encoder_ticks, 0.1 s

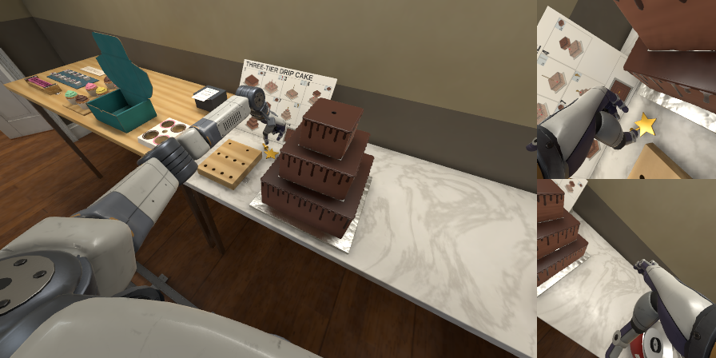R joints 109 74 -79 124 -98 87 -130, 467 -303 348, 0 0 -100, 100 -1 0, 96, tips 15 -37 106, 21 130 106, 4 130 108, -12 131 105, -31 125 83. L joints 65 26 -50 50 63 -63 -27, 751 254 82, 2 13 -99, -80 59 6, 24, tips 15 -20 124, 15 -74 126, 6 -44 74, -10 -40 66, -22 -39 60. Torso joints 682. Base. Camera 123 28 591, 62 24 -74, 36 -93 0
3291,2891,1146,3459,934,3043,568,96,15,-37,106,21,130,106,4,130,108,-12,131,105,-31,125,83,2788,2349,1485,2619,2762,1336,1743,24,15,-20,124,15,-74,126,6,-44,74,-10,-40,66,-22,-39,60,682,0,0,2048

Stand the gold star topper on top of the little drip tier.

3291,2890,1146,3458,933,3045,569,96,15,-36,106,21,131,107,4,130,109,-12,131,104,-31,125,83,2765,2335,1489,2579,2761,1378,1711,24,15,-19,124,15,-74,126,6,-44,74,-10,-40,66,-21,-39,60,682,0,0,2048
